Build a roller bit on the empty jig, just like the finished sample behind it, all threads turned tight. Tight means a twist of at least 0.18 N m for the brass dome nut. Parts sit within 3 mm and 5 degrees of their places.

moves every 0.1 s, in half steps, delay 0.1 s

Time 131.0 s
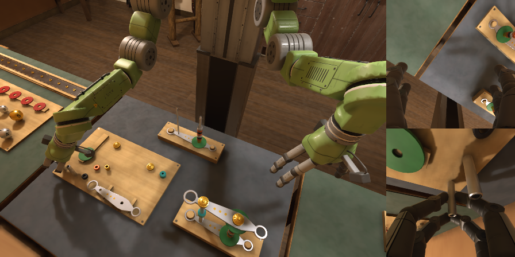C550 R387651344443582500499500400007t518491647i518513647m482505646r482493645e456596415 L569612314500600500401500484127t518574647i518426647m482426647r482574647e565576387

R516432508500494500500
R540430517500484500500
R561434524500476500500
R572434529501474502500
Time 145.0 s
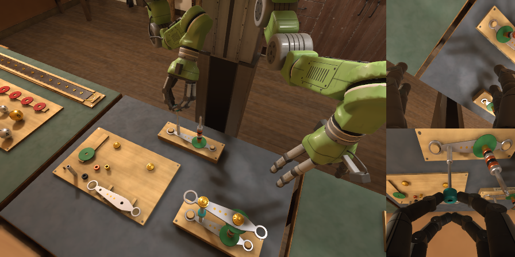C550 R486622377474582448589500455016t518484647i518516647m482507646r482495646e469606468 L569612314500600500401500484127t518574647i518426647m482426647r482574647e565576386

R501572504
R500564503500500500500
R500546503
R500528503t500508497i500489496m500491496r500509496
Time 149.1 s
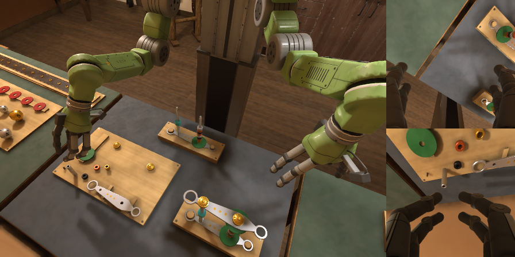C550 R406636340463582457577500436024t518480647i518520647m482520647r482481647e464605434 L569612314500600500401500484127t518574647i518426647m482426647r482574647e565576387

R466534485498504501500
R481520492
R493510498
hold
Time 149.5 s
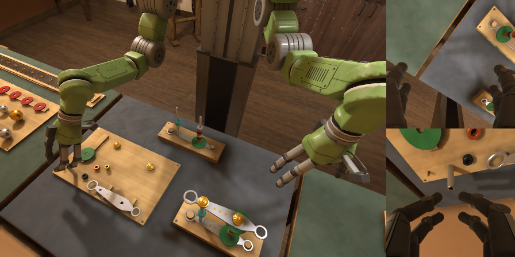C550 R399642337462582457575500434024t518480647i518520647m482520647r482481647e460604431 L569612314500600500401500484127t518574647i518426647m482426647r482574647e565576387

R501500502
hold
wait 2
R500498500
hold
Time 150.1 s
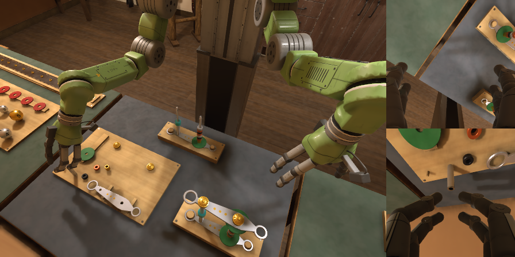C550 R399643337462582457575500434024t518480647i518520647m482520647r482481647e460604431 L569612314500600500401500484127t518574647i518426647m482426647r482574647e565576387

hold
hold
R501510502
R498526501
R498540501
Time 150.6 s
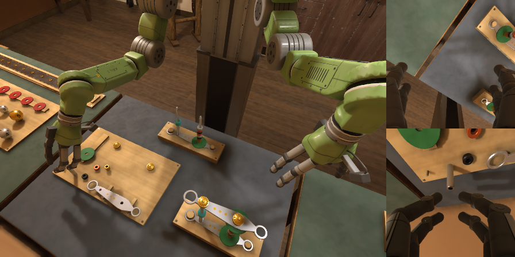C550 R399643336462582457575500434024t518480647i518520647m482520647r482481647e460604430 L569612314500600500401500484127t518574647i518426647m482426647r482574647e565576387

R500546503
R501536502
R501524502
R501510502
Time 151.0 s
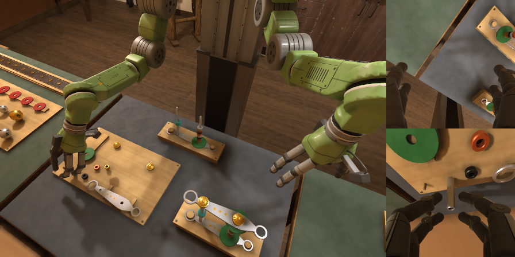C550 R399653336462582457575500434024t518480647i518520647m482520647r482481647e461604431 L569612314500600500401500484127t518574647i518426647m482426647r482574647e565576387

hold
hold
Rt500504500i500497500m500497500r500503500
R500498503t500506500i500495500m500495500r500505500
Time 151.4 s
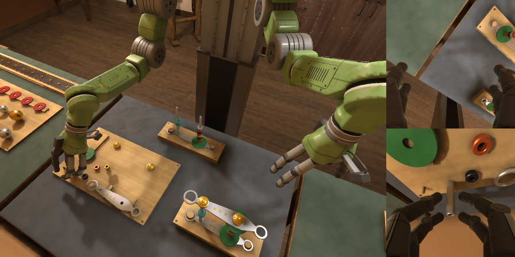C550 R399654336462582457575500434023t518481647i518520647m482520647r482481647e461604431 L569612314500600500401500484127t518574647i518426647m482426647r482574647e565576387

Rt500506500i500495500r500505500
Rt500506500i500495500m500495500r500505500
Rt500506500i500495500m500495500r500505500
Rt500506500i500495500m500495500r500505500
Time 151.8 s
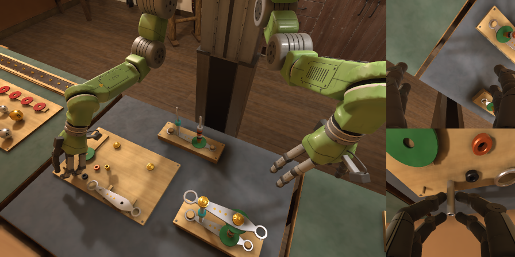C550 R399654336462582457575500434010t518488647i518514647m482514647r482487647e461604431 L569612314500600500401500484127t518574647i518426647m482426647r482574647e565576387

Rt500501500i500499500m500495500r500505500
Rt500500499m500495500r500505500
Rm500495500r500505500
Ri500499499m500495500r500505500
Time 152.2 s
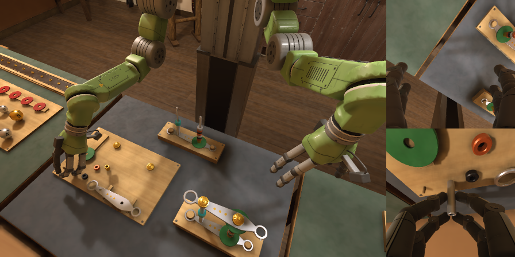C550 R399654336462582457575500434010t518488647i518514647m482509647r482492647e461604431 L569612314500600500401500484127t518574647i518426647m482426647r482574647e565576387

Rt500505498i500494498m500497498r500503498
Rt500509497i500489496m500493496r500508496
Rt500512495i500484494m500488493r500512493
Rt500510496
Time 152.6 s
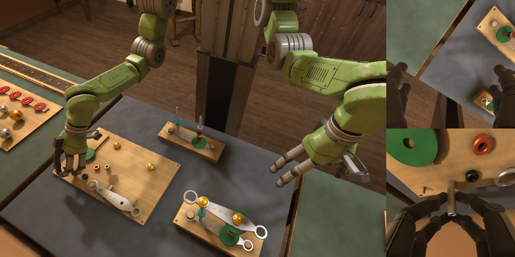C550 R399654336462582457575500434007t518490647i518513647m482506646r482494646e461604431 L569612314500600500401500484127t518574647i518426647m482426647r482574647e565576387

hold
hold
R501482502
R502462503
R509442506
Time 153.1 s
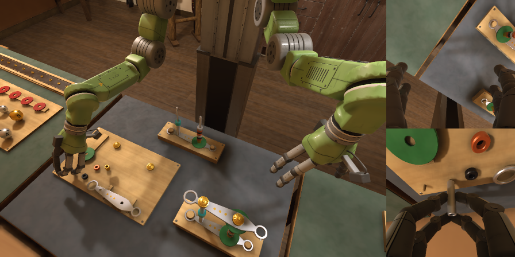C550 R399651336462582457575500434007t518490647i518513647m482506645r482495646e461604431 L569612314500600500401500484127t518574647i518426647m482426647r482574647e565576387

R518428511500498500500
R540424520500496500500
R560428530500494500500
R569430535500494500500
